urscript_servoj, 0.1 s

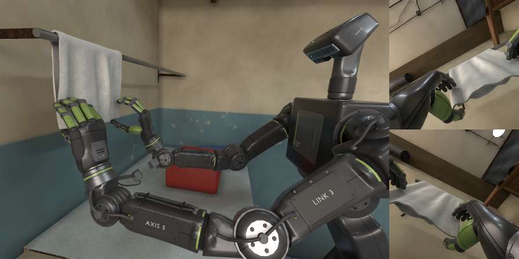R joints 52 -12 -22 46 17 50 -21, 706 20 401, 93 15 35, -35 2 94, 58, tips 15 11 124, 21 83 125, 4 83 125, -13 84 122, -28 85 109. L joints 55 17 -28 47 22 54 12, 725 212 407, 88 -29 36, 36 -5 -93, 58, tips 15 -10 124, 21 -83 125, 4 -83 125, -13 -84 122, -27 -85 109. Torso joints 478. Base. Camera 398 624 487, 9 -97 -21, -99 -10 4
servoj([0.9003, -0.2141, -0.3818, 0.8048, 0.3029, 0.8753, -0.3689]) # right
rq_move(102) # right
set_thumb([0.015, 0.011, 0.124]) # right
set_index([0.021, 0.083, 0.125]) # right
set_middle([0.004, 0.083, 0.125]) # right
set_ring([-0.013, 0.084, 0.122]) # right
set_little([-0.028, 0.085, 0.109]) # right
servoj([0.9526, 0.2999, -0.4866, 0.8256, 0.3913, 0.9471, 0.2143]) # left
rq_move(101) # left
set_thumb([0.015, -0.010, 0.124]) # left
set_index([0.021, -0.083, 0.125]) # left
set_middle([0.004, -0.083, 0.125]) # left
set_ring([-0.013, -0.084, 0.122]) # left
set_little([-0.027, -0.085, 0.109]) # left
set_torso([0.478])
set_base([0.000, 0.000, 0.0000])

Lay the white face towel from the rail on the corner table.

servoj([0.9222, -0.2007, -0.4245, 0.7755, 0.3669, 0.8956, -0.3968]) # right
rq_move(127) # right
set_thumb([0.015, 0.015, 0.124]) # right
set_index([0.021, 0.078, 0.125]) # right
set_middle([0.004, 0.078, 0.125]) # right
set_ring([-0.013, 0.079, 0.122]) # right
set_little([-0.028, 0.082, 0.109]) # right
servoj([0.9565, 0.2985, -0.4885, 0.8152, 0.3900, 0.9535, 0.2179]) # left
rq_move(128) # left
set_thumb([0.015, -0.016, 0.124]) # left
set_index([0.021, -0.078, 0.125]) # left
set_middle([0.004, -0.078, 0.125]) # left
set_ring([-0.013, -0.079, 0.122]) # left
set_little([-0.027, -0.080, 0.109]) # left
set_base([0.000, 0.000, 0.0003])
